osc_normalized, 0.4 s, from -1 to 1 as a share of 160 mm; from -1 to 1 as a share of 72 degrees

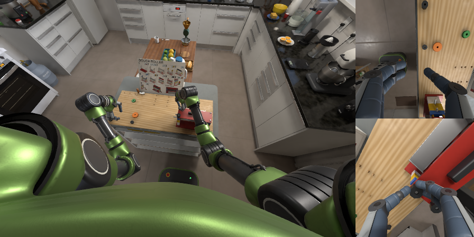R 595 53 1081, 0 0 -100, -71 -70 0, 16, tips 0 -17 145, 12 10 144, -12 22 147. L 431 439 1161, 0 0 -100, 99 -13 0, 36, tips 0 27 145, 12 -26 146, -12 -26 147. Base. Head 8 62. Camera 102 8 1825, 46 6 -88, 13 -99 0

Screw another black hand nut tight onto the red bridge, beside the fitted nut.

[-0.001, -0.003, 0.002, -0.001, -0.001, -0.014, 1.00, 0.000, 0.000, 0.000, 0.000, 0.017, 0.008, 0.000, -0.007, -0.005, -0.003, -0.003, 0.002, 0.000, 0.000, 0.000, 0.43, 0.000, 0.000, 0.000, 0.000, 0.000, 0.000, 0.000, 0.000, 0.000, 0.000, 0.000, 0.000, 0.000, 0.000]
